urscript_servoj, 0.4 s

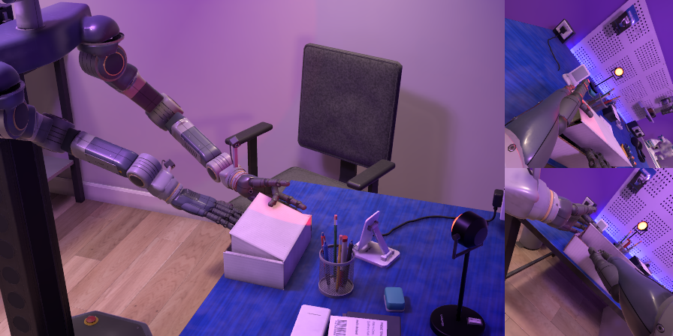R joints -101 57 107 97 -30 -34 -33, 460 45 795, 22 5 -97, 95 21 22, 27, tips 56 104 74, 26 143 97, 4 148 108, -18 144 99, -40 123 85. L joints 66 42 -105 78 26 14 112, 582 114 866, 38 -93 -1, -92 -37 14, 0, tips 55 -104 74, 18 -64 125, 4 -153 102, -18 -145 97, -40 -120 88. Torso joints 552. Base. Camera 1122 -1300 1722, -33 83 -45, 93 36 -2
servoj([-1.7557, 1.0013, 1.8750, 1.6981, -0.5153, -0.5847, -0.5773]) # right
rq_move(184) # right
set_thumb([0.056, 0.104, 0.074]) # right
set_index([0.026, 0.143, 0.097]) # right
set_middle([0.004, 0.148, 0.108]) # right
set_ring([-0.018, 0.144, 0.099]) # right
set_little([-0.040, 0.123, 0.085]) # right
servoj([1.1516, 0.7359, -1.8343, 1.3637, 0.4622, 0.2484, 1.9581]) # left
rq_move(255) # left
set_thumb([0.055, -0.104, 0.074]) # left
set_index([0.018, -0.064, 0.125]) # left
set_middle([0.004, -0.153, 0.102]) # left
set_ring([-0.018, -0.145, 0.097]) # left
set_little([-0.040, -0.120, 0.088]) # left
set_torso([0.552])
set_base([0.000, 0.000, 0.0000])

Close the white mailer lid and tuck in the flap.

servoj([-1.8004, 1.0611, 1.8692, 1.7827, -0.5695, -0.6198, -0.5720]) # right
rq_move(175) # right
set_thumb([0.055, 0.104, 0.075]) # right
set_index([0.026, 0.143, 0.098]) # right
set_middle([0.004, 0.155, 0.101]) # right
set_ring([-0.018, 0.146, 0.097]) # right
servoj([1.1524, 0.7243, -1.8503, 1.3380, 0.4613, 0.2726, 1.9592]) # left
rq_move(254) # left
set_index([0.017, -0.065, 0.125]) # left
set_little([-0.040, -0.117, 0.090]) # left
set_base([0.000, 0.000, -0.0002])
